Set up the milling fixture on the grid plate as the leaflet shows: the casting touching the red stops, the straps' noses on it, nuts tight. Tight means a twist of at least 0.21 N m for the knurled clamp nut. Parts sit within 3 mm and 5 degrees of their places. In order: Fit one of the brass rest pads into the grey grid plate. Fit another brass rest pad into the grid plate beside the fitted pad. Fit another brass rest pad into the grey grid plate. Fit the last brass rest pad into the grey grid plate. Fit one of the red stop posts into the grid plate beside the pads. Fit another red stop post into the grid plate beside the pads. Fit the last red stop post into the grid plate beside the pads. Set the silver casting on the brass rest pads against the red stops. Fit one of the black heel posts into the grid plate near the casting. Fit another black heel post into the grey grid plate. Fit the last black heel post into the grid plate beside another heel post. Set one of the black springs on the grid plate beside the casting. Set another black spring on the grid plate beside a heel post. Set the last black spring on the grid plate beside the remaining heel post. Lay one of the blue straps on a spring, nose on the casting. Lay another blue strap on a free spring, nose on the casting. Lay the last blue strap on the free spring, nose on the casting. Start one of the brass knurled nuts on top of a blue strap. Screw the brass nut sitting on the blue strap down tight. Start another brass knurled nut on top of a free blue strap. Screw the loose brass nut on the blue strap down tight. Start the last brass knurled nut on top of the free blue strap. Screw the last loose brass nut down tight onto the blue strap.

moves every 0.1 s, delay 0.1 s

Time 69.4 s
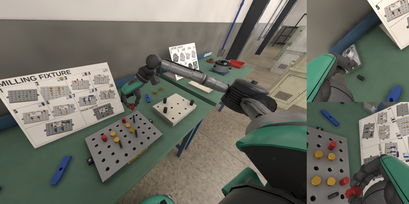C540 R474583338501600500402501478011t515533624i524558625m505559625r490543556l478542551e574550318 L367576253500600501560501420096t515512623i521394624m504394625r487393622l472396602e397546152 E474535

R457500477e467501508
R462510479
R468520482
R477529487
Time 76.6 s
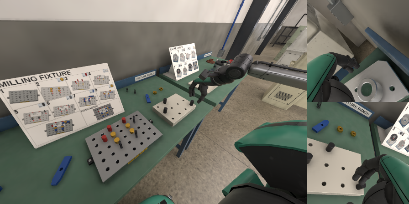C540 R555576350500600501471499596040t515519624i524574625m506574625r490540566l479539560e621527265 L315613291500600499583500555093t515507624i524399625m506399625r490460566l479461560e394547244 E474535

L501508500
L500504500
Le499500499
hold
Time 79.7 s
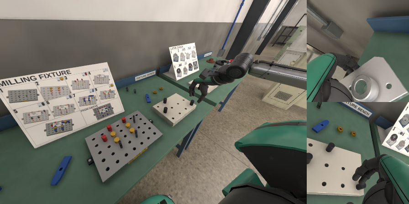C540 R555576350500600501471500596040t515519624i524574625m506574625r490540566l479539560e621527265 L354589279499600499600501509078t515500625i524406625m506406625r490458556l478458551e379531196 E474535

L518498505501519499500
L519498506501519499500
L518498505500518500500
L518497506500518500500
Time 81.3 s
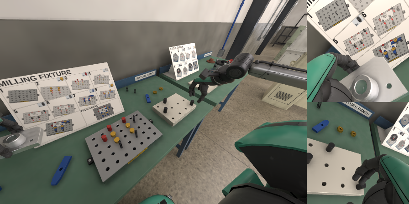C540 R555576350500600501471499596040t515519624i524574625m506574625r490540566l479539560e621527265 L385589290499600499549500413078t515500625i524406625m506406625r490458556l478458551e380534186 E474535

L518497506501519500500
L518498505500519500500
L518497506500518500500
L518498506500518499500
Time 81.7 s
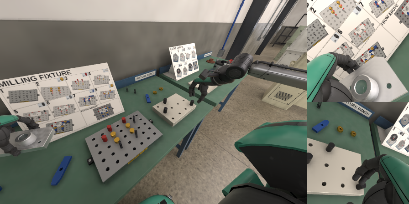C540 R555576350500600501471499596040t515519624i524574625m506574625r490540566l479539560e621527265 L393589293499600500519500402078t515500625i524406625m506406625r490458556l478458551e379533187 E474535

L518498506500519499500
L518497505501519500500
L518497505501518500500
L519498506500518500500
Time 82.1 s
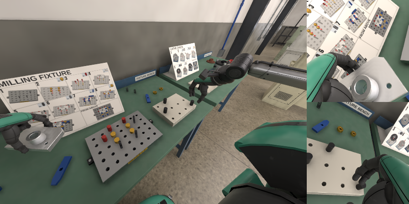C540 R555576350500600501471500596040t515519624i524574625m506574625r490540566l479539560e621527265 L401589296499600500491500400078t515500625i524406625m506406625r490458556l478458551e379533191 E474535

L519498506500519500500e499495514
L518497506500519500500e499495513
L518497506500518499500e500496516
L519498505500519499500
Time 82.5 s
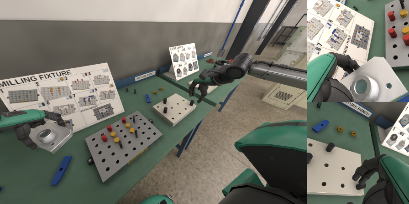C540 R555576350500600501471500596040t515519624i524574625m506574625r490540566l479539560e621527265 L409588299499600500463500407078t515500625i524406625m506406625r490458556l478458551e379531197 E474535

L518497506500519500500
L518498505500518500500
L518497506500518500500
L518498505500519500500
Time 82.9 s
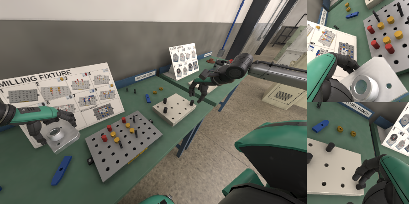C540 R555576350500600501471499596040t515519624i524574625m506574625r490540566l479539560e621527265 L417589302500600500439500421078t515500625i524406625m506406625r490458556l478458551e379531205 E474535

L518497506501519500500
L519498505500519499500
L519497506500518499500e505498524
L518498506500518500500
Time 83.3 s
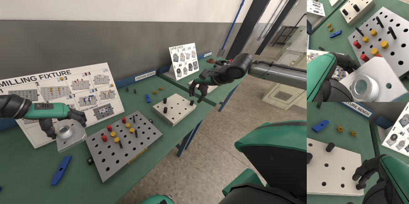C540 R555576350500600501471499596040t515519624i524574625m506574625r490540566l479539560e621527265 L424589304500600500419500442078t515500625i524406625m506406625r490458556l478458551e380532215 E474535

L518497506500519500500
L519498505500519500500
L518498505500518500500
L518498505500518500500
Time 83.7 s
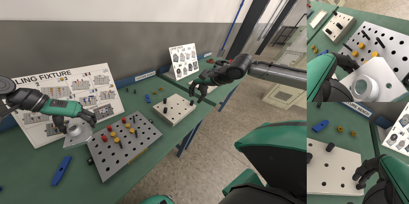C540 R555576350500600501471500596040t515519624i524574625m506574625r490540566l479539560e621527265 L431589307500600500407500464078t515500625i524406625m506406625r490458556l478458551e382532223 E474535

L518498505500519500500e511500525
L518497506501519500500e512499525
L519497506500518500500e514500526
L519497506500518500500e515501525
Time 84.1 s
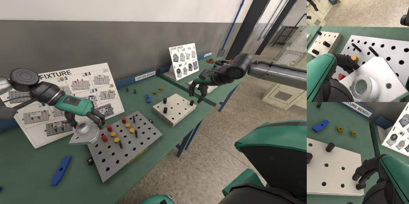C540 R555576350500600501471500596040t515519624i524574625m506574625r490540566l479539560e621527265 L440589310500600501400500495078t515500625i524406625m506406625r490458556l478458551e388533236 E474535

L518497505500519500500e516501524
L518498505500519500500e518503525
L519498505500518500500e519501524
L518498506500518500500e520501522
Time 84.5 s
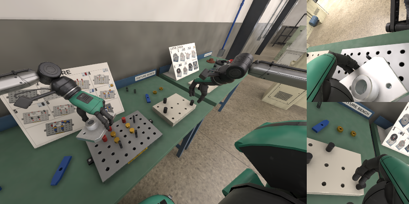C540 R555576350500600501471500596040t515519624i524574625m506574625r490540566l479539560e621527265 L447588312501600500402501520078t515500625i524406625m506406625r490458556l478458551e394534244 E474535

L518498505500519501500e523500524
L518497505501519501500e523499522
L518498505501518500500e523500520
L518498506500518500500e526501520
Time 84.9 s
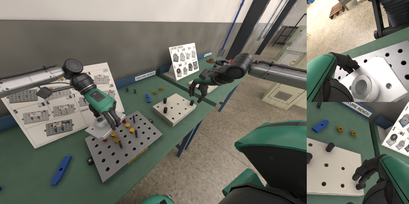C540 R555576350500600501471500596040t515519624i524574625m506574625r490540566l479539560e621527265 L455588315500600500413500550078t515500625i524406625m506406625r490458556l478458551e405534256 E474535

L518499506500519500500e529501520
L518501505500518500500e528501517
L512501502500511500500e518500511
L504499500
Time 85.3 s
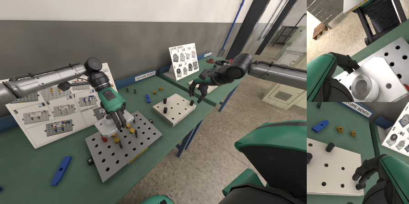C540 R555576350500600501471499596040t515519624i524574625m506574625r490540566l479539560e621527265 L463590318501600500429501571078t515500625i524406625m506406625r490458556l478458551e416536264 E474535

hold
hold
hold
hold
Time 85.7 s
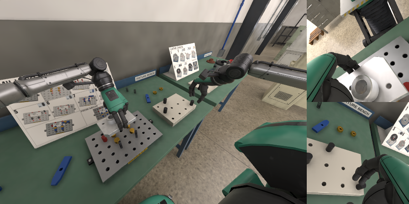C540 R555576350500600501471499596040t515519624i524574625m506574625r490540566l479539560e621527265 L463590318501600500430501571078t515500625i524406625m506406625r490458556l478458551e416535264 E474535

L503510500500502501500
L504519501500504501500
L503514501500503500500
L500503500
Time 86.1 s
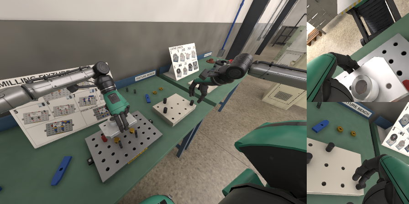C540 R555576350500600501471499596040t515519624i524574625m506574625r490540566l479539560e621527265 L464595318500600500433500574078t515500625i524406625m506406625r490458556l478458551e418538265 E474535

hold
L500497499
hold
hold
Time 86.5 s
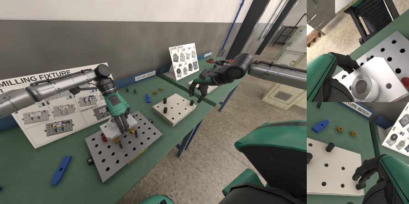C540 R555576350500600501471499596040t515519624i524574625m506574625r490540566l479539560e621527265 L464596318500600500433500574078t515500625i524406625m506406625r490458556l478458551e418539265 E474535

hold
L501497500
hold
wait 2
L502499501501500500500
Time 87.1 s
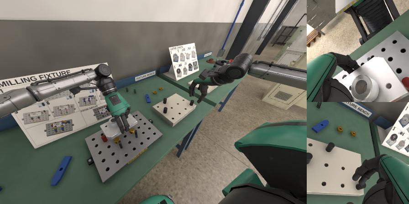C540 R555576350500600501471499596040t515519624i524574625m506574625r490540566l479539560e621527265 L464596319500600500433500574078t515500625i524406625m506406625r490458556l478458551e418538265 E474535

L503502503
L503507502
L501511500i499526499m499524497r499499500
L500513500500499500500
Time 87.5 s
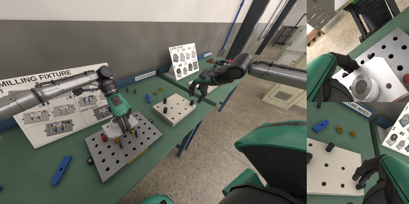C540 R555576350500600501471499596040t515519624i524574625m506574625r490540566l479539560e621527265 L465599320500600501433500574078t515500625i524406625m506406625r490458556l478458551e420540266 E474535

L500513500e501504500
L500512499e501503501
L500510499e501504500
L500505499e501503500
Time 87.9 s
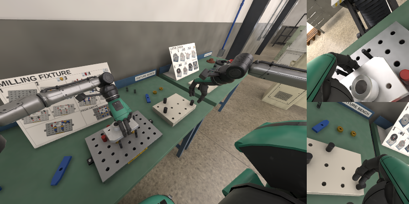C540 R555576350500600501471500596040t515519624i524574625m506574625r490540566l479539560e621527265 L465605319500600500432500573078t515500625i524406625m506406625r489457556l478458550e420542266 E474535

hold
hold
hold
L500498500500501501500
L499499500500501502500
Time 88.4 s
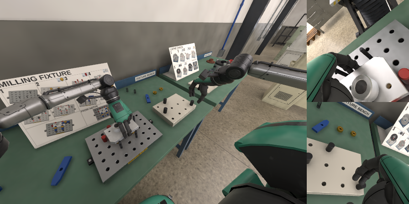C540 R555576350500600501471500596040t515519624i524574625m506574625r490540566l479539560e621527265 L465606320500600500433500574078t515500625i524406625m506406625r489457556l478458550e421543266 E474535

L498499500
L497498500
hold
hold
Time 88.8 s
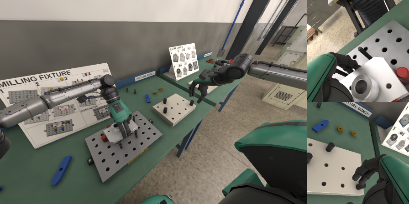C540 R555576350500600501471499596040t515519624i524574625m506574625r490540566l479539560e621527265 L464607320499600500433499574078t515500625i524406625m506406625r489457556l478458550e421543266 E474535

L499499500
L499500500
hold
hold
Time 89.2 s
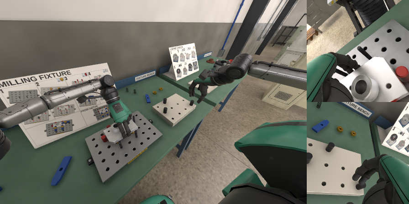C540 R555576350500600501471499596040t515519624i524574625m506574625r490540566l479539560e621527265 L464607320499600500433499574078t515500625i524406625m506406625r489457556l478458550e421543266 E474535

hold
R493503506500499500500 L500500499t501476500i499513501m500513500
R485506513500498500500 L500498499t500501500i500501500m500501500
R476510521499496500500 L499489499i500499500m500499500
R469512526500495500500 L498478499500499500500t500501500i500498500m500498500
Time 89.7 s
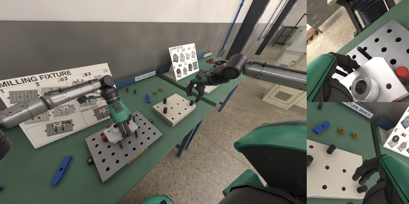C540 R550578354500600500469500595040t515519624i524574625m506574625r490540566l479539560e619530274 L464607320499600500433499574081t515502625i524406625m506406626r489457556l478458550e420543266 E474535

R466513529500495500500 L491470495500493500500t500501500i500498500m500498500e481484492
R466513529500495500500 L484471489500486500500t500506500i500493500m500493500r500502503l501502503e468483484
R465513529501495500500 L474478483500478499500r501503504l500501503e455487472
R466514529501495500500 L467487478500472499500r500502506l501502506
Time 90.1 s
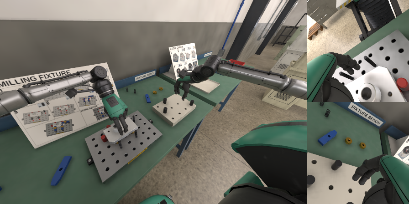C540 R537583365500600499462501593040t515519624i524574625m506574625r490540566l479539560e612536288 L460596317498600501425498567086t515504625i524402625m506403626r490458557l478458551e413537262 E474535

R468517527501495500500 L464492476500469499500t500501500l500501504
R473520523501496500500 L464493476499468499500t500501500i499500500r500500503
R483522515501497500500 L464494476499468499500r500500502l500500502e462494447
R493521506 L465494476500468500500r500500502e468494445
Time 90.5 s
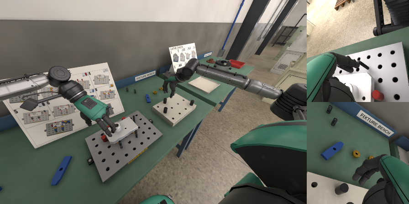C540 R524591376500600499456501590040t515519624i524574625m506574625r490540566l479539560e602544302 L446591307499600501404499527094t515508624i524398625m506398626r490460563l478460556e392535242 E474535

R499513501 L465493476500468500500r500500502l501500502e474495443
L465494476500469499500r500500502e480496442
L464494476500469499500
L464494476500469500500r500500501l500500501
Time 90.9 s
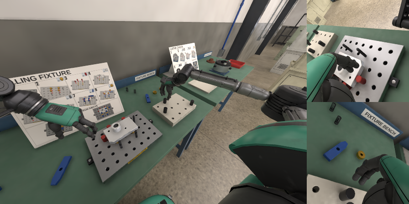C540 R522597378500600499455501589040t515519624i524574625m506574625r490540566l479539560e600546303 L431589297499600501402499480095t515508624i523398625m506398626r490460565l479460558e380533217 E474535

L464494476500469500500
L465494477500469500500
L465494477499469499500
L465494476499468499500
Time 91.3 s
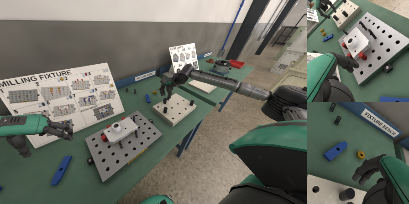C540 R522597378500600499455501589040t515519624i524574625m506574625r490540566l479539560e600546303 L414586285500600501426500432095t515508624i523398625m506398626r490460566l478460559e379535187 E474535

L464493476500468500500
L464493476500469501500
L465494477499469500500
L466494477499469500500
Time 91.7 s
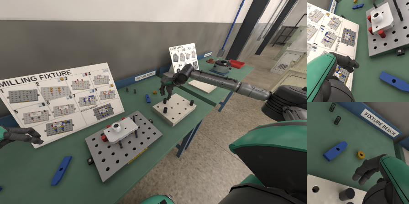C540 R522597378500600500455500589040t515519624i524574625m506574625r490540566l479539560e600546303 L400583276500600501461501408095t515508624i523398625m506398626r490460566l478460559e384537171 E474535

L465494477500469500500e518509470
L464494476500468500500e516509474
Re499501500 L464494477499468500500e514508480
L464493478499469500500
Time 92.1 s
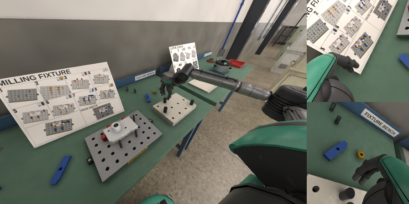C540 R522596378500600500455500589040t515519624i524574625m506574625r490540566l479539560e600546303 L383580264500600501514501401095t515508624i523398625m506398626r490460566l478460559e393541155 E474535

L467494479500471500500
L471496480499474500500
L479496485499480500500
L486497490499486500500
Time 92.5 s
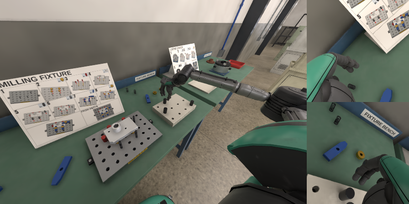C540 R522597378500600500455500589040t515519624i524574625m506574625r490540566l479539560e600547303 L370579256500600501549501413095t515508624i523398625m506398626r490460566l478460559e396542152 E474535

L493499495
hold
L501500500500500501500
hold
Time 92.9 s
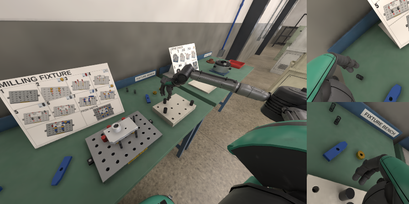C540 R522597378500600500455500589040t515519624i524574625m506574625r490540566l479539560e600547303 L367578253501600500560500420095t515508624i523398625m506398626r490460566l478460559e397542151 E474535

hold
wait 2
L499500500
hold
hold
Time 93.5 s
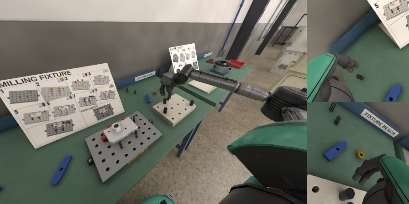C540 R522597378500600500455500589040t515519624i524574625m506574625r490540566l479539560e600547303 L367578253500600500560501420095t515508624i523398625m506398626r490460566l478460559e397542151 E474535

hold
R500503500t500505500i500496500m500495500
R500506501
R500510501i500496500m500495500
R499513500500499500500t500504500i500496500m500496500e500498501
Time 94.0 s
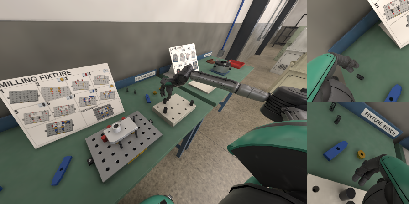C540 R522599378500600500455500589032t515523624i524571625m506570625r490540566l479539560e599547303 L367578253500600500560501420095t515508624i523398625m506398626r490460566l478460559e397542151 E474535

R499512499t500499500i500501500m500499500e501498500
R500507500t501505499i499498500m500497499r500500499l500500499e500501500
Rt500501500i500498500m500499500r500501500l500499500
R500501500t501504500i500498500m500498500
